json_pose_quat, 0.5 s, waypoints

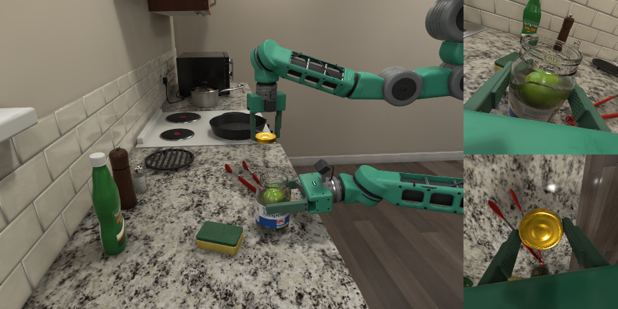R 420 -483 131, 0 0 -100, -98 18 0, 70. L 555 -230 78, 92 -39 -12, -39 -92 0, 83. Base. Camera 875 304 459, -36 -84 -40, -92 40 -2
{"right": {"position": [0.420, -0.483, 0.131], "rotation": [0.002, 0.641, -0.767, 0.001], "gripper": 0.070}, "left": {"position": [0.555, -0.230, 0.078], "rotation": [0.133, 0.733, -0.147, 0.651], "gripper": 0.083}, "base": [0.000, 0.000, 0.000]}

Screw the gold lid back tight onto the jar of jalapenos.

{"right": {"position": [0.460, -0.400, 0.169], "rotation": [0.001, 0.842, -0.539, -0.001], "gripper": 0.055}, "left": {"rotation": [0.131, 0.734, -0.148, 0.650], "gripper": 0.066}}
